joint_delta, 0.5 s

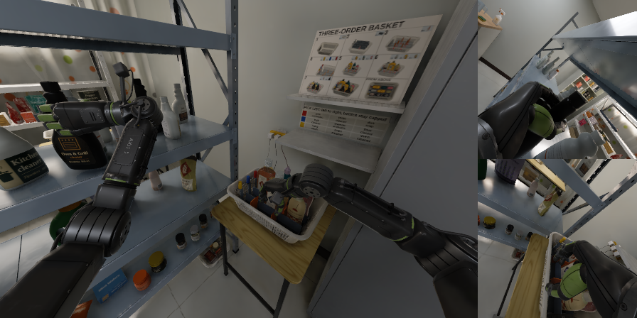R joints 60 51 -52 118 56 -75 33, 501 -169 1014, 9 3 -100, 91 41 9, 49, tips 15 15 124, 24 79 125, 6 79 125, -10 40 66, -21 39 60. L joints 77 6 -19 59 -78 -107 133, 594 402 1340, 53 85 -3, 85 -53 -4, 31, tips 14 -23 124, 20 -69 125, 4 -70 125, -13 -70 122, -28 -68 109. Torso joints 439. Base. Head -7 30. Camera 115 -11 1433, 86 -10 -50, -12 -99 0

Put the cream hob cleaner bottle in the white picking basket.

R500501500500500500500499t500500500i500500500m500500500r500500500l500500500 L498499501498501502505485t502475493i500516496m500506498r501505499l501501500 B500500500
